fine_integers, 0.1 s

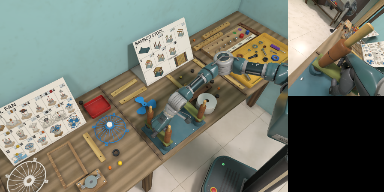R 547 211 66, 4 -1 -100, 39 92 0, 26, tips 16 18 107, 16 74 108, 6 44 67, -9 40 59, -20 39 54. Base. Camera 331 776 1181, 29 -53 -80, -87 -49 0
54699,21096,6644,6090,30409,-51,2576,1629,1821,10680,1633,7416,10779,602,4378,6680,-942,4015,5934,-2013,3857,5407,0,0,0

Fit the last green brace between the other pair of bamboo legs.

54744,21014,6646,6097,30410,-73,1095,1630,2219,10640,1682,7016,10736,600,4376,6719,-961,4039,5888,-2013,3757,5407,1,11,4
